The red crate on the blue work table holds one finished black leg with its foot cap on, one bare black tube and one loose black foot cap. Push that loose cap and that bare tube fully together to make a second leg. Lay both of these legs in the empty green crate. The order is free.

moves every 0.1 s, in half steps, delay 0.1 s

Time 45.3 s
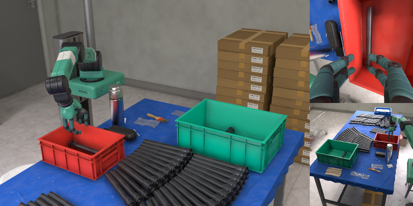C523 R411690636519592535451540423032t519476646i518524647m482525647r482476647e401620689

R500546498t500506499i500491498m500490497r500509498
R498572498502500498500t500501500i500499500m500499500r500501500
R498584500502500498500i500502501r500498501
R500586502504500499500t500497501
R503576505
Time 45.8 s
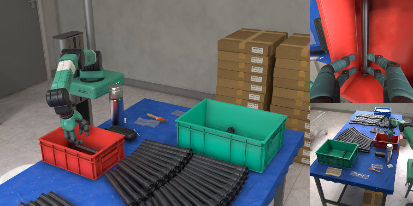C523 R410705636521590538452543424028t519478646i518522646m482522647r482478646e400627686

R505556507500498498500
R506538511i500501500
R506528511500500500500
R505520509
R503512505
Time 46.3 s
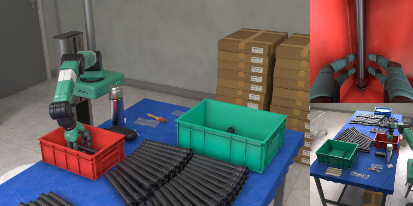C523 R412717638521590539452544424031t519477647i518523647m482523647r482477647e400633684

hold
hold
R502504502493500503500m500501500
R501504504488500508500i500502501
R503504505491500506500i500503501m500502500
hold
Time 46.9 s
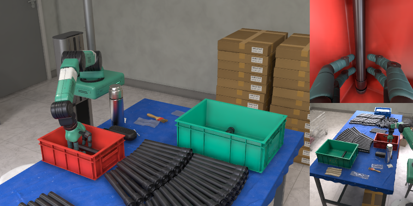C523 R412718639519592535451539422029t519476647i518522646m482522646r482477647e401628686

Ri500504501
R500502500
Ri500505502m500502501
Rt500506500i500498501m500497501r500505500
Ri500497501m500496501
Rt500506500i500496501m500495500r500506500
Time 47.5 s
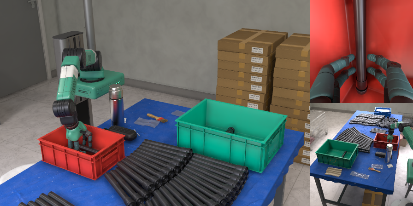C523 R412718639518593533451537422028t519477647i518522646m482523646r482477647e402626686

Rt500506500i500500501m500495500r500506500
R500502500t500505498i500495498m500494498r500506498
Rt500513494i500482493m500481493r500518492
Rt500521490i500470486m500470485r500529485
Rt500523489i500468484m500467483r500531483
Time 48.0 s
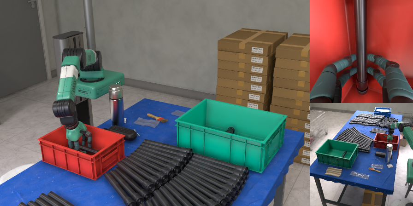C523 R412718639518593533451538422020t519483647i518519646m482519647r482482647e402627686

R497488495r500530484
R494466489
R495438485496496499500r500530485
R500416486492490499500
R508400489490484498500
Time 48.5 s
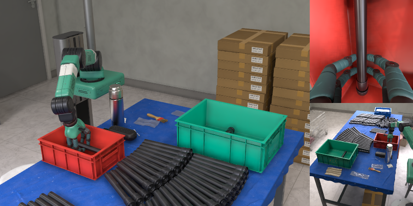C523 R411712637518593533451537421019t519484646i518518646m482518646r482483646e402625687

R512386490488480498500
R523386494486478498500
R539390497483474495500
R564412503481470495500
R588438507481468495500
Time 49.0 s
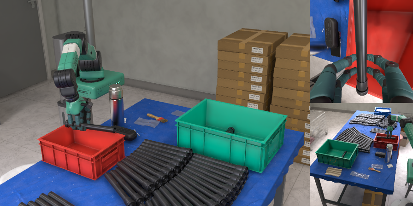C523 R416685635515596524467528410019t519484646i518518646m482518646r482483646e405609694

R607466513478468496500
R615484514479468494500
R619492517479468494500
R619496517479468494500
R619498519477466494500
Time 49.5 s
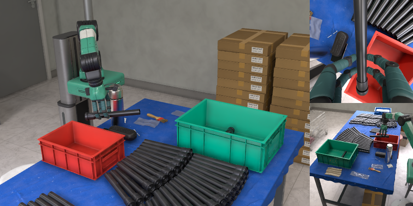C523 R442676637514598510495511401019t519484646i518518646m482518646r482483646e419597703

R617496519477466494500
R615496516479466494500
R617496517479466494500
R619498517477466494500
R619496519477468494500
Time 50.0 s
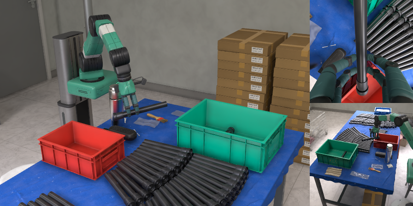C523 R472675641517598496525491404019t519484646i518518646m482518646r482483646e433593711

R617498519479468494500
R617498517479468494500
R617498517479466494500
R617496517479466494500
R615498516479468494500
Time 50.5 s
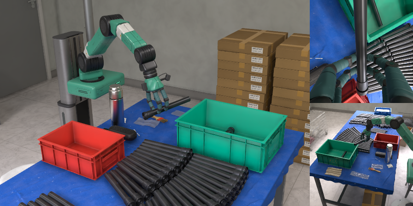C523 R503675645525595483551472419019t519484646i518518646m482518646r482483646e446595717

R617502517479470494500
R617506517481474495500
R617512517485476495500
R611518516487478496500
R605522515487480496500
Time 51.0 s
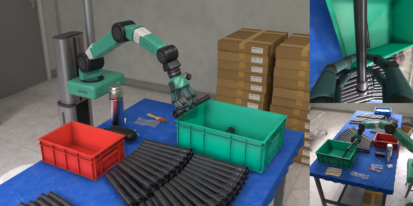C523 R533675649534591474568458440019t519484646i518518646m482518646r482483646e461605719

R587520513489486496500
R563514509492490497500
R538508505496494497500
R516504501
hold
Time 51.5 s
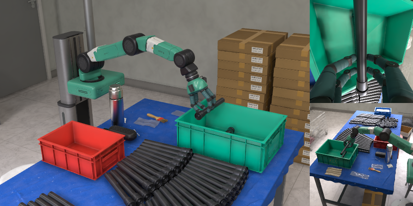C523 R553680652539588472573452452019t519484646i518518646m482518646r482483646e472620719

hold
hold
R500498500
R500502500
R505522497
R509548494
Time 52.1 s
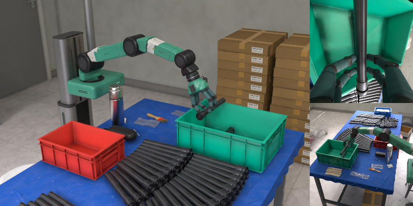C523 R554680652539588472573452452019t519484646i518518646m482518646r482483646e472621719

R516576491
R518592491
R516598491
R512594492i500468483r500529486
R507580495
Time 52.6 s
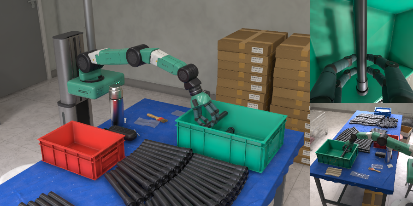C523 R557699650539588472573452452019t519484646i518518646m482518646r482483646e476635717

R504566499
R502548500
R500534500
R500524498
R500522498
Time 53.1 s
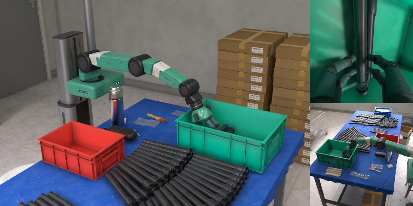C523 R558714649539588472573452452018t519483646i518518646m482518646r482483646e477646716

R500516498
hold
R500498500
hold
hold
